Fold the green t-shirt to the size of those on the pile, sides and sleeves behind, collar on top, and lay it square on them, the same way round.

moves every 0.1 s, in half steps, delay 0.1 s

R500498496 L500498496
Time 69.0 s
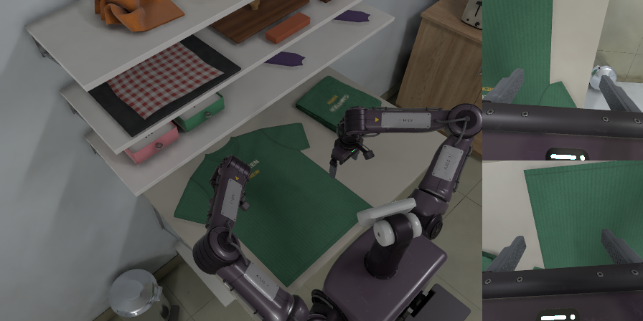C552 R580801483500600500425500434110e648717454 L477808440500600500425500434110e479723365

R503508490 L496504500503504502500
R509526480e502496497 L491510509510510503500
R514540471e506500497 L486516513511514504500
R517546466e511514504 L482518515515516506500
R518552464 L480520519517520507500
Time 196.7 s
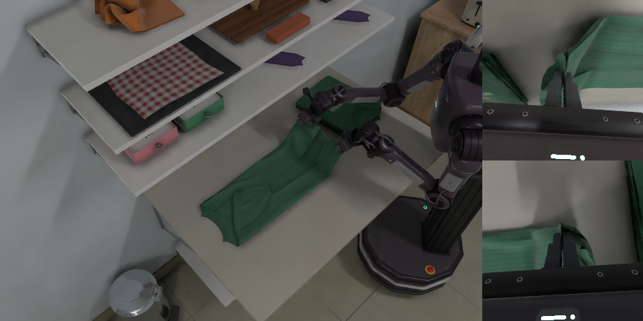C552 R551843578463588529576511564002e652819594 L586843539459585534424489436003e675836474

R485460485507502513500 L484462484503502511500
R486462488507502513500 L484464484504502509500
R486466488507502513500 L487466486504500509500
R488470489506502510500 L489468487502500508500
R491474491504502509500 L490474490501500507500
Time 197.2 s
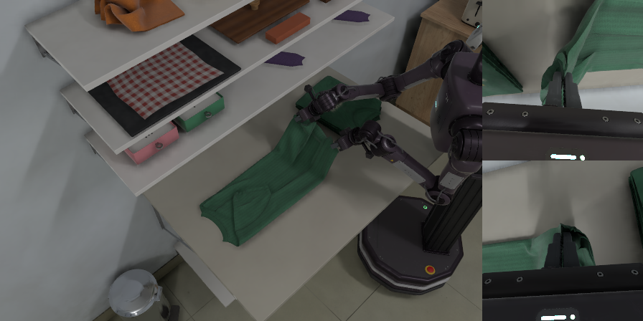C552 R546832574452580537575516564002e646813597 L580832535451579537425484436003e676836478

R496484495 L496486495
L499494497
hold
hold
hold
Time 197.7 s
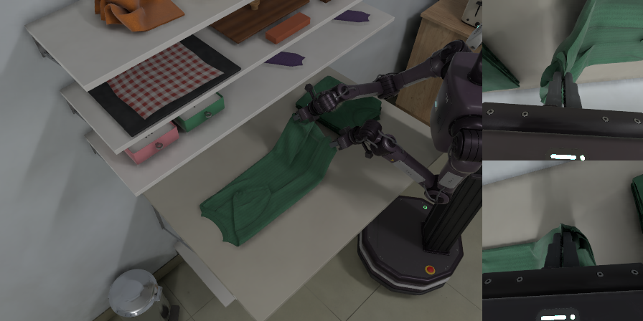C552 R545829573450578538575517564002e645812598 L579829533449578537425482436003e675836479

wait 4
B503504500
B508511500
B515520500
L497502494503502499500 B520527500
B525534500
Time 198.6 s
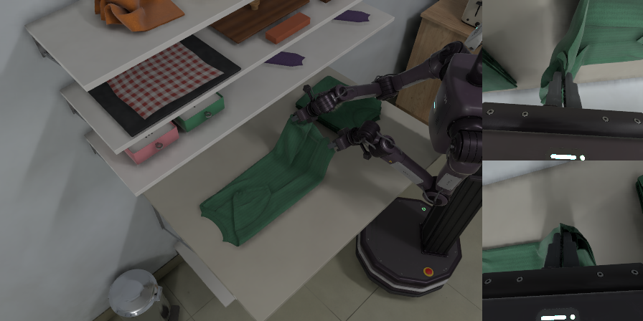C552 R542829570450578538575518564002e641812594 L575829530449578537425482436003e671836475

L500500496500500500500 B530539500
B534544500
B536548500
B538551500
B539553500
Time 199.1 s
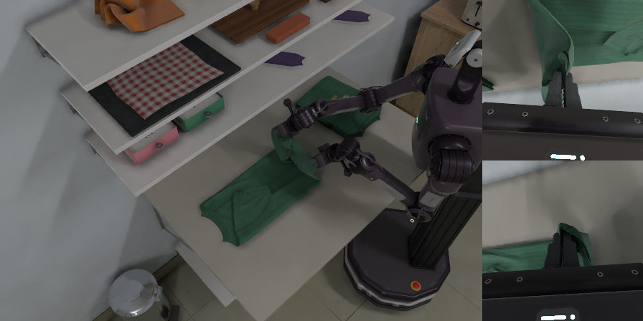C552 R517830548450578538575517564002e615812570 L551830509450578538425483436003e645835452

B540553500
B540552500
B538550500
L503498502 B535547500
B532543500
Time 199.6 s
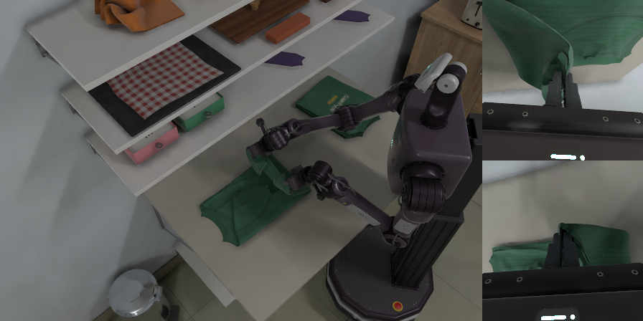C552 R490830524450578538575517564002e588812546 L524830484450578538425483436003e618835429

B528538500
B523531500
B518524500
B513517500
B507509500
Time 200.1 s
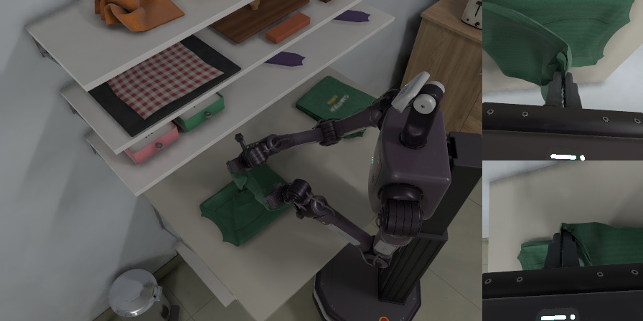C552 R474830509450578538575517564002e575812534 L508830469450578538425483436003e605835416

hold
hold
B500500500
hold
hold
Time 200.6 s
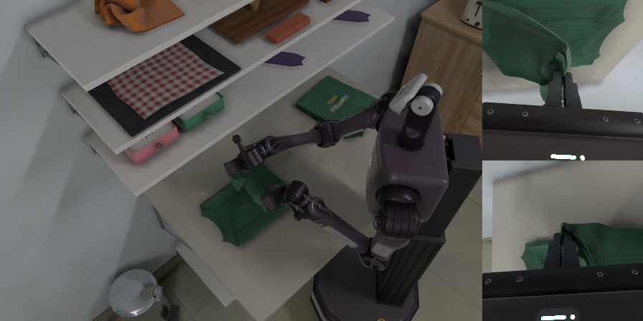C552 R473829508450578538575517564002e573812532 L507829468450578538425482437003e603835414

hold
hold
R497504494 L497506494497500501500
R489514487498500499500 L489516487496500500500
R480520482 L482520483495498497500
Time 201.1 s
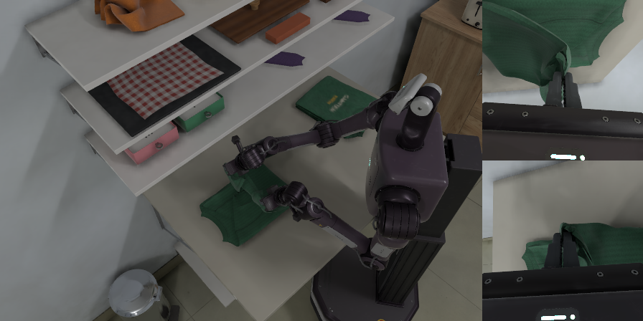C552 R472830507450578538575517564002e572812532 L506830467450578537425482437003e603835414

R479522479498498499500 L478524481493498496500
R479526479497498498500 L479526479493498496500
R481528480497500498500 L482528479493498496500
R481530480497500498500 L481532480493498496500
R483532481497498496500 L481534480491498495500
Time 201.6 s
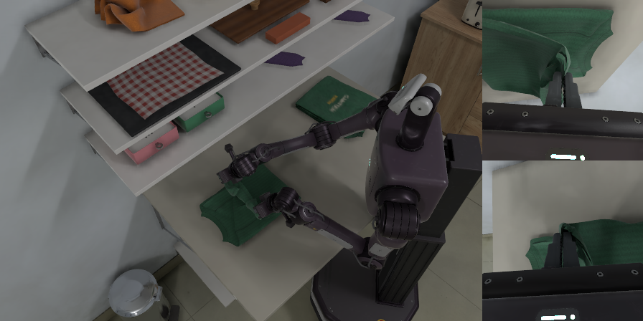C552 R465838502452580536575517563002e568809527 L500837462453582532425481437003e600835415

R483534481497498496500 L483536481491498495500
R484536484497500498500 L485536482491498495500
R487536486497500498500 L485536485492498493500
R489536487497498496500 L487538486493498492500
R491538488497498496500 L491538488493498492500
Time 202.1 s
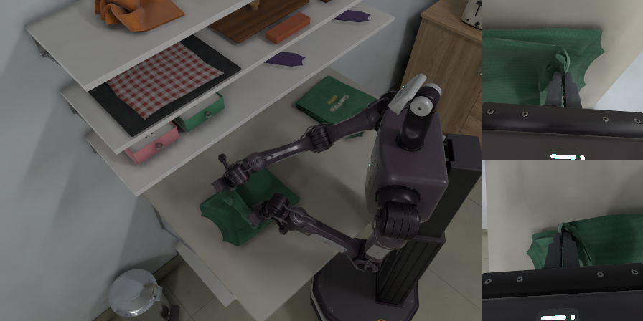C552 R460848497455582534576516563002e565806522 L494848457457587525425481437003e596835413

R492538489497498498500 L492538489493498492500
R493536492497500498500 L491536491493498492500
R495532493497500496500 L493534492495498493500
R495530493497498496500 L497530494496498491500
R498526495497498498500 L498526495497498494500
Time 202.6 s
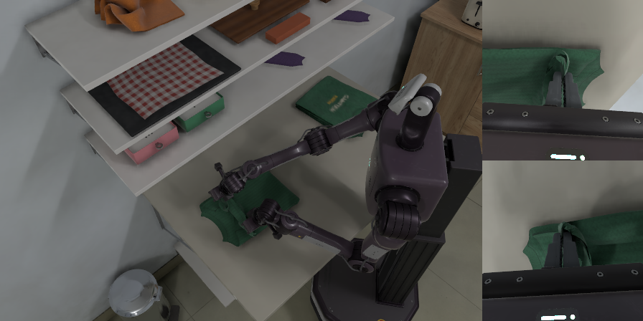C552 R457859494458585532576514564002e562803516 L491859455465592519424484436003e592835412

R501514498 L501514498497500496500
L502504501
hold
hold
hold
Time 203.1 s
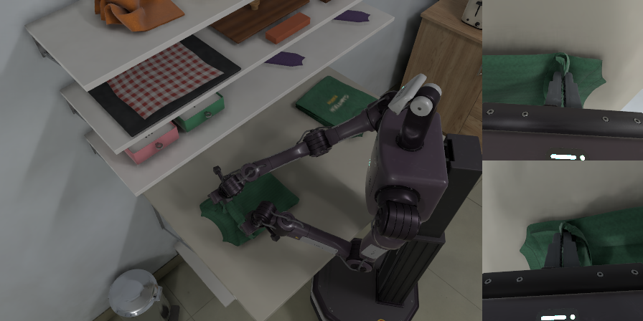C552 R457863494458586530575514564002e561802514 L491863454468593518424486436003e590835413

hold
R503498502
hold
R503498502
hold
hold
R503498502500500500515 L502500501500500500514
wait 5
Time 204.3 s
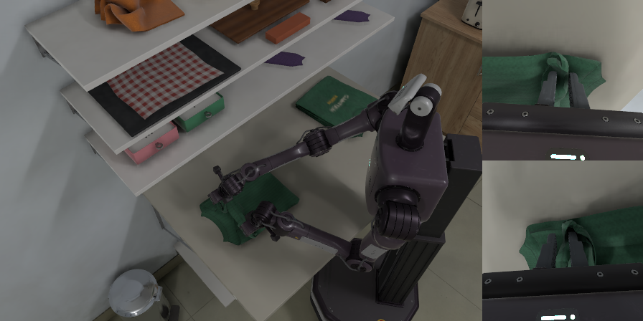C552 R457863494458586530575514564017e561802514 L491863454468593518424486436017e590835413

R502498501500500500519 L502498501500500500520
R502496501 L502496501
R503494499500500500525 L502496501500500500525
hold
R504496500500500500519 L504496500500500500519
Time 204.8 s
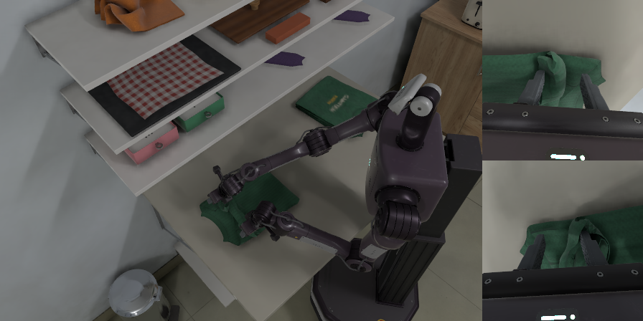C552 R456862494459586530575514564056e561802513 L491862454468593518424486436056e590835413

hold
hold
hold
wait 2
R499496497498500503500 L497498496498498503497
R495496493496500507496 L493498492497498505495
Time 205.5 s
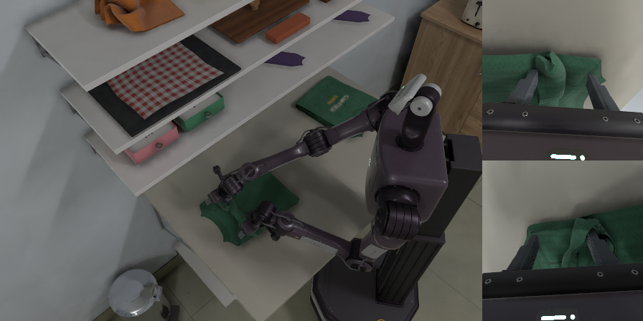C552 R456862494458586530575514564069e561802514 L491862454468593517424486436070e590835413

R491496491495502509500 L490496490497500505500
R491496491495502509493 L488496489497500505496
R490494490495500509500 L488498489497500505500
R488494489494500510492 L488498489495500504497
R489494487494500510500 L488498489495500504500
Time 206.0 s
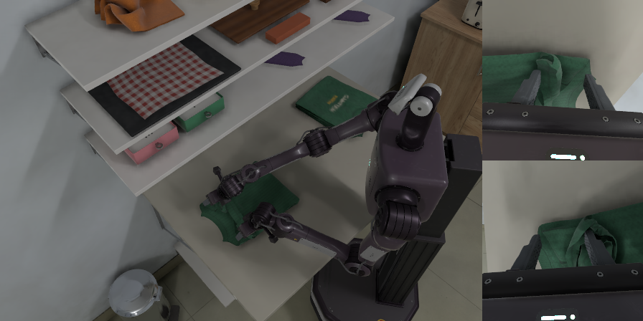C552 R452861491451583526574524562059e561802513 L487862451463592514425480436059e588834408

R491496488494500510497 L489498487496500507497
R489496487496500511500 L489498487496500507500
R488496489496500511497 L487498486495500504496
R488494489494500510500 L486496488495500504500
R490496490494502510497 L486496488494500506500
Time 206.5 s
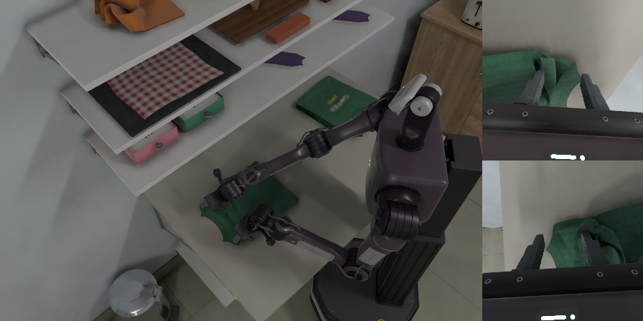C552 R449861487444579523572534561053e561802512 L483862447459591510426474437052e586834405

R490496490494502510500 L488498489496500507500
R490496490495500509497 L488498489497500505495
R491496488495500509500 L491498488495500504500
R492496489495500509500 L490498490495500504500
R493496492495500509500 L490498490497500505500
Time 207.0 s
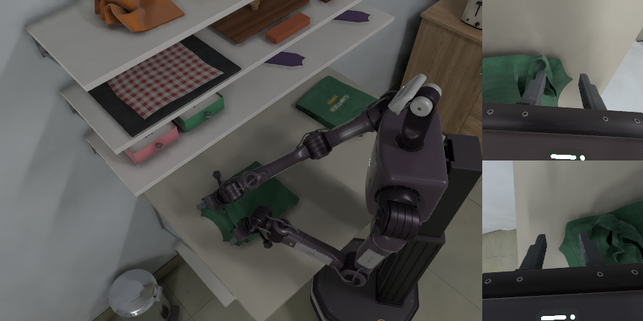C552 R445860483436575519569544558047e561801510 L479861443455589506428468439047e583833400

R494496494496502507500 L491496491
R496486495499502506500 L494486494500502504500
R498474495502502505497 L495474497503502504497
R504464500504502505500 L503466499504502505500
R510458508505504503497 L509460505504502505500
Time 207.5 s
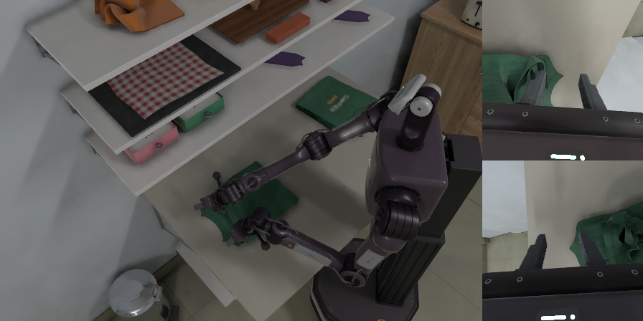C552 R443857481433572520567547557047e561801509 L477858442452587508428466439047e583833400

R516456516505504503500 L517456511504502505500
R519458515504502505500 L518458517504502505500
R516474513 L514474512
hold
R502498501
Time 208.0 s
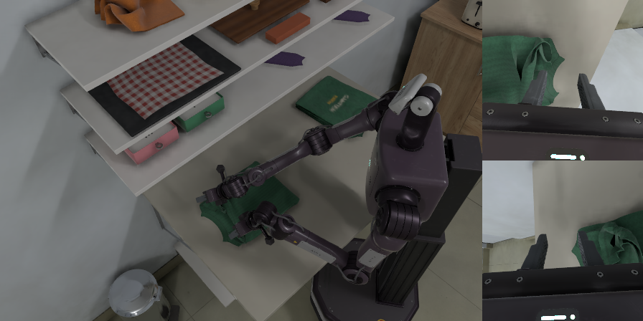C552 R446848484431569523567547557044e562803517 L480849444449585511429465439044e585834402

hold
hold
hold
hold
hold
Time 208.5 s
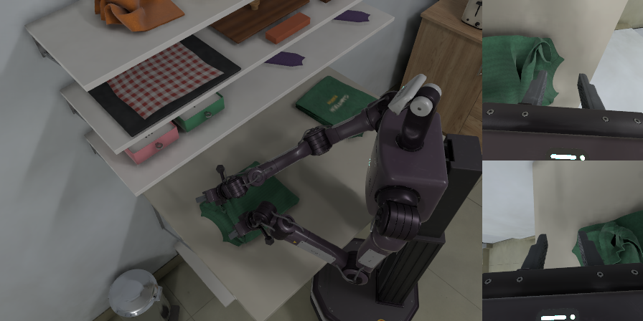C552 R446848484432569523567547557044e562803517 L480849444449585511429465439044e585834402

R531502519500500496493 L515500522503500499492
R559504537500498488484 L529500543503502499484
R567504544498496487500e542544544 L534502551503502499500
R562504541498496487476e542540532 L532504545503500499476
R553510532500496488500 L527506538503500499500
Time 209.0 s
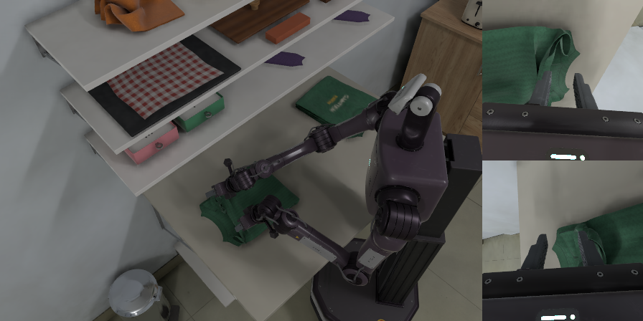C552 R457849492437574522569543558041e569810525 L485850453450585513428467439024e586834401

R545512527501496487478 L523508533503502499492
R536512522501496487500 L518508529503502499500
R529514518500498488500 L517510523503500499500
R523516513499498490500 L514514519503500499500
R516518509 L513520514
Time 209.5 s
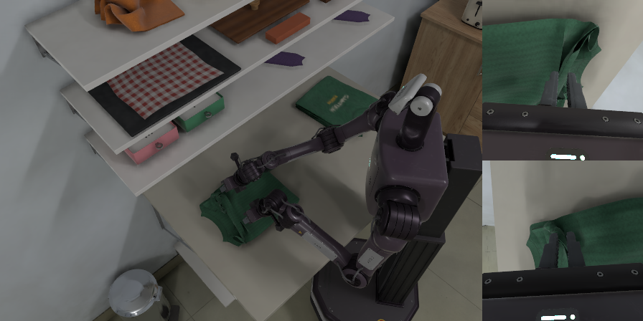C552 R467853498445581520572534560012e577817529 L490852461450585515428469438012e585834399

R512524507499500497500 L510526510
R510530508499500497500 L508530511
R509530505 L509532509
R507528504502498497500 L507530508
R507524504 L506524506
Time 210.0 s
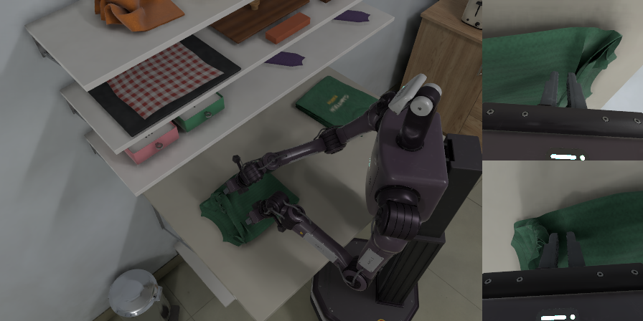C552 R470860500447583519573532561012e579819530 L493861464451586516427469439012e586834397

R504516500499500497500 L503516502
R497510496 L498508495
R488504489497500501500 L490504490
R480502482 L483502486
R476500477499500502500 L478500481
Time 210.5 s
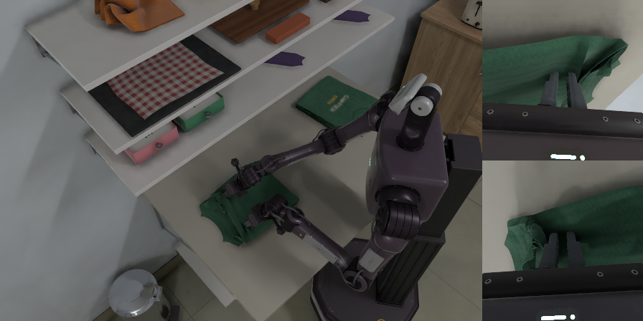C552 R467864498449584518573532561012e577818528 L490864463451585516427469439012e586834397

R474498477498500503500 L479500479499500502497
R476498477499500506500 L479498479
R475498475499500506500 L479498479498500503509
R472498476497500505500 L478498481
R472498473497500505500 L478498478498500503500
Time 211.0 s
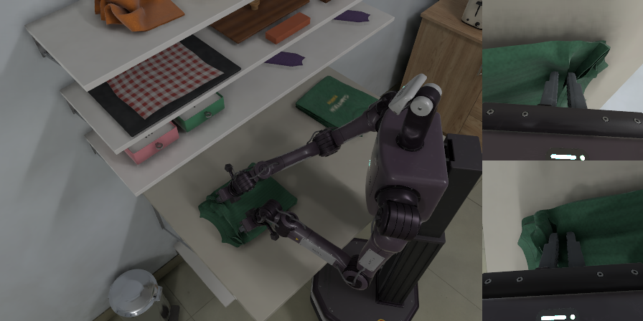C552 R460865492446582517572535560012e572814523 L485864458449585515428468439008e586834398

R472498473497502505500 L477498480498500503500
R473498474497500505500 L479498479
R477498476497500505500 L481498480497500501500
R479496479497500505500 L484498484496500503500
R481496480497500505500 L487498486498500503500
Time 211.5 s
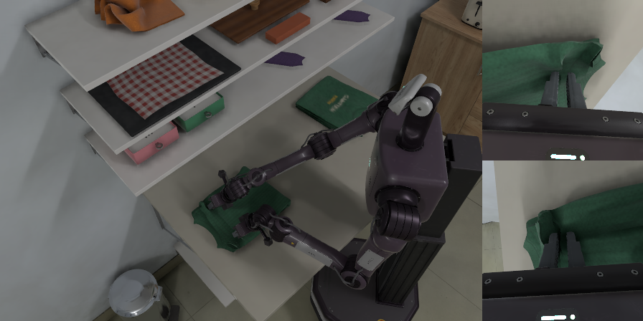C552 R452865485442580515571540559012e566808515 L478864452448584514428465440011e584833398

R485496485499500506500 L490500490498500503500
R491496491499500506500 L493498492
R496490495499502506500 L497490494499500502500
R499484497 L499484497
R501472498502502501500 L499474497501500503500
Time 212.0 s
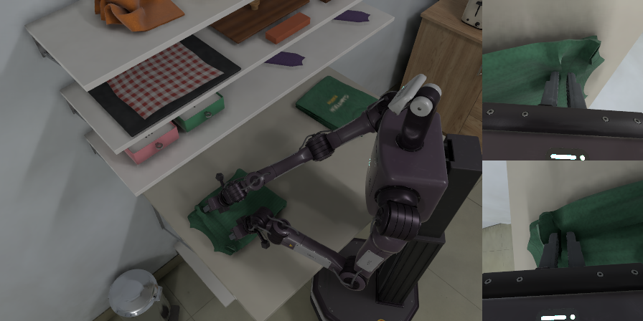C552 R449863481438577515569544558012e564805511 L476863449446583513429463440011e583833397

R500464500 L501464498
R502458501501500503500 L504458497
R503458502503500504500 L504458497
R503472502502502501500 L503472499
L502490501
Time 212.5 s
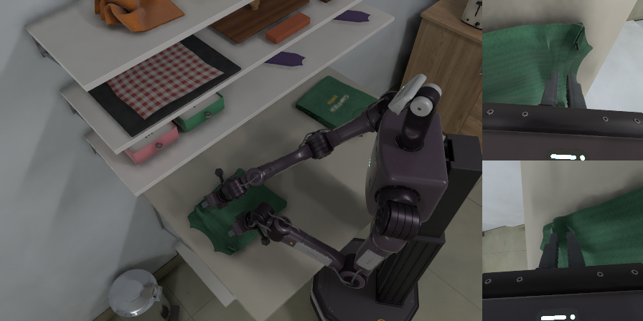C552 R448854481437576517569544558012e563805513 L476854448445583513429463440011e582833399

hold
hold
B499500500
B493495501
B483486502
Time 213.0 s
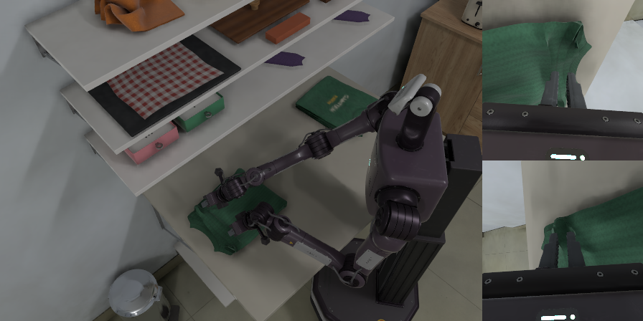C552 R449854481438576517569544558012e564804514 L476854448445583513429463440011e583833400

B472476503
B463469504
B458466505
B459467505
B463470504
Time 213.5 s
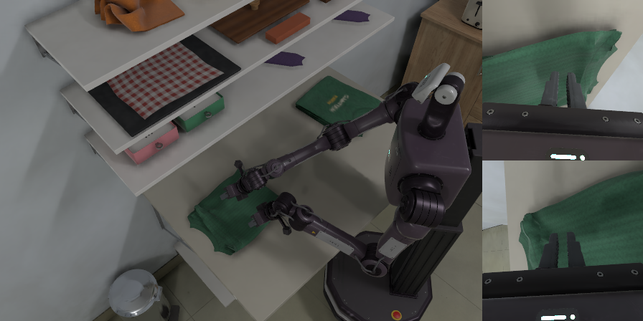C552 R472853491437576516568544559012e586805525 L501853459445582512430462439011e607833411

B472477503
B483487502
hold
hold
hold
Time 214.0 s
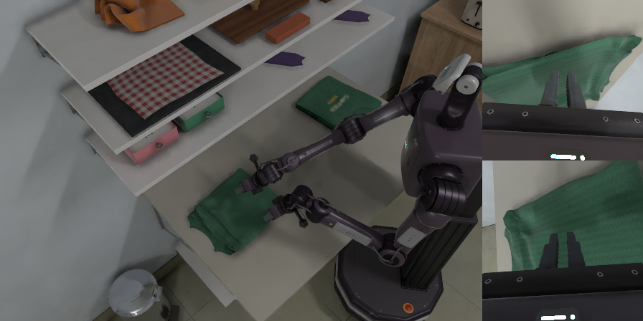C552 R481853495437576515568544559012e595804529 L509853463445583511431462438011e616833416

hold
hold
hold
hold
hold
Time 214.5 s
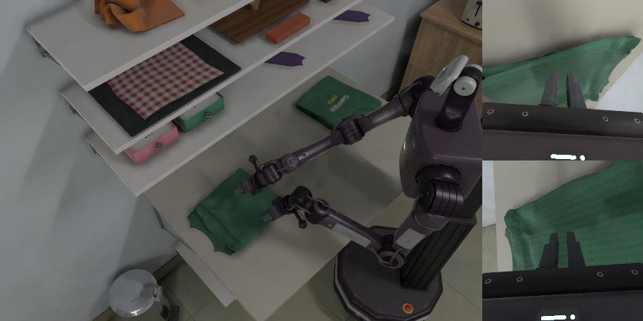C552 R481853495437576516568544559012e595805529 L509853463445583512431462438011e617833416

hold
hold
R505494507496498500505 L508494511497498501506
R506490517493494501511 L512490520494496503511
R507490524491492500500 L512488523491496504500
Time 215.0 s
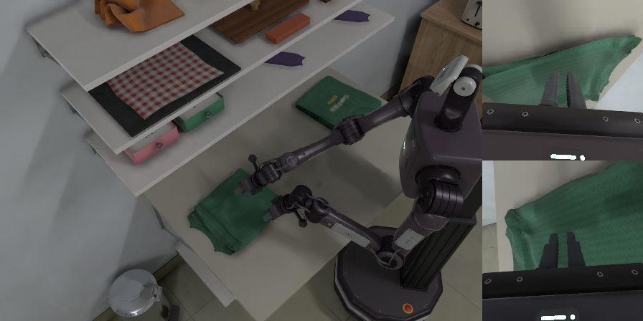C552 R481853495437577513567545559012e595805530 L510853464445583510431461438011e616833415

R506492526491494500516 L512490523489494503516
R506490526489494499500 L515492527490494501500
R508492527489492499505 L516492529489494503506
R509492530489490499500 L518492530489494503500
R509492533488490498506 L519492531489494503505
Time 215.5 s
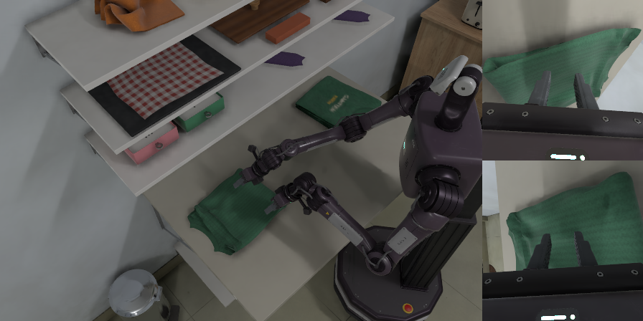C552 R482851502437578501563550559033e599810537 L513851471442581498436453439033e606828407

R508492534487490499500 L520494534489494503500
R512496536487490499505 L519498536487494502505
R513498539488490500500 L523500540489494503500
R513500546489492499505 L526500544491494504506
R516502550488492498500 L528500545489494503500
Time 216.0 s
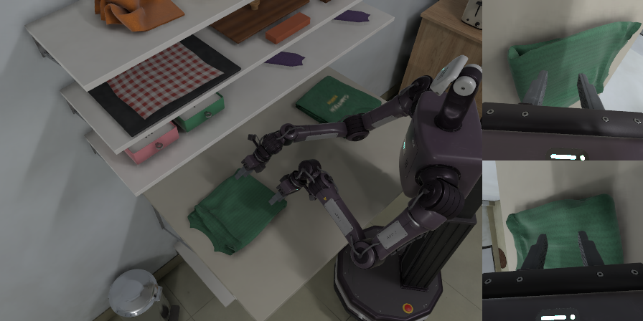C552 R485850514439578485558557559049e604814543 L519850482439578485442444441049e591819410

R518504554487490499500 L529502546490494501500
R518506551488490500500 L525506541492496502500
R516506545489492499500e500496509 L522506535491496504500
R512508532489492499500e493492505 L517506523492496502500
R508510518489492499500 L511510513493496501500
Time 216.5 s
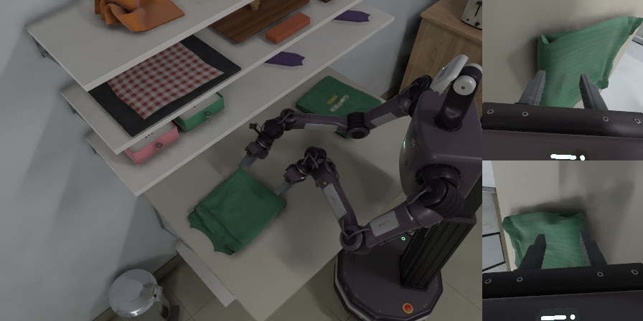C552 R488852527442576471553563556049e606815546 L525852493438575475447437444049e585815420

R504514509494496499500 L503518502
R503520499498498499500 L499522497
R499528493 L498528492500500500500
R496532491 L496532491
R494532490 L494532490
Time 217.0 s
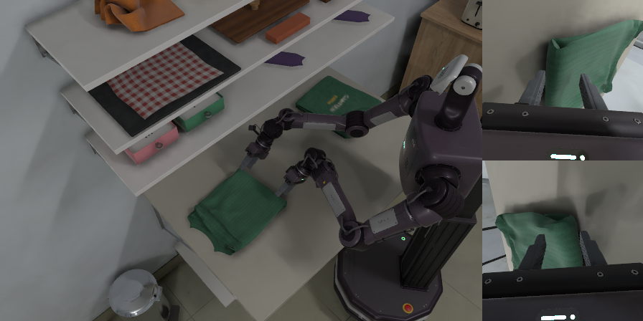C552 R488859527443575467553564556049e606814547 L524859493439574472447436444049e585815421

R492530489 L494528490
R497516494 L497516494
R502502497
hold
L503498499
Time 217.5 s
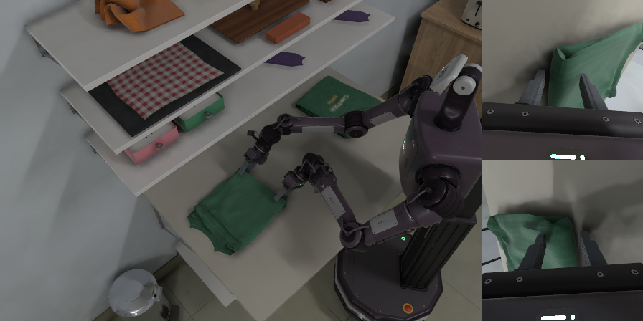C552 R487864526443575467553564556049e605814547 L523864492439574473447436444049e586816421

hold
hold
hold
R502498497
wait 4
R504498497500500500497 L503500495500498500496
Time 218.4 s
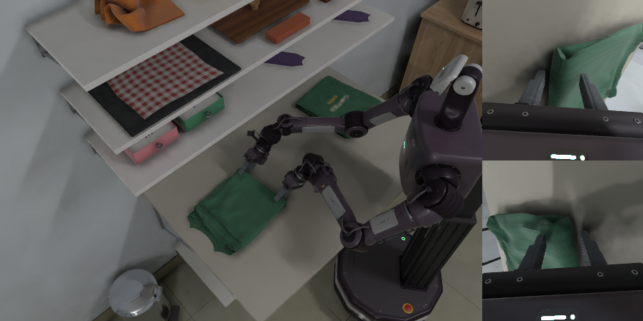C552 R487864526443575467553564556049e605814546 L523864492439574473447436444049e586816421

R503498495500498500492 L502500492499498502491
R502498492 L502500492
R502498492500500500487 L502502492500500500491
R504500493 L501500494
R505500496500500500482 L503500495502500501493
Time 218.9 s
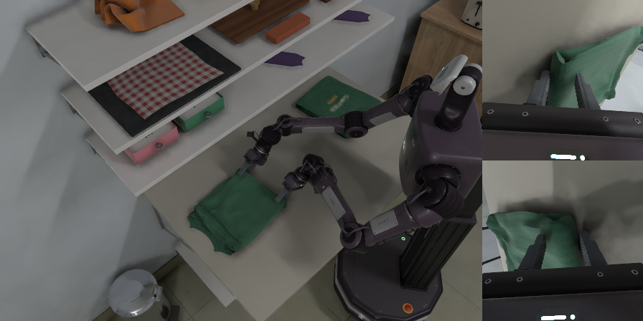C552 R487864525443575467552564556049e604814546 L523864490439574472448435444036e586816420

R504500497 L502502497
R502500497500500500490 L502502497500500500496
R502502497
R501500498499500502497 L499500497500500500495
R501500498 L499502497
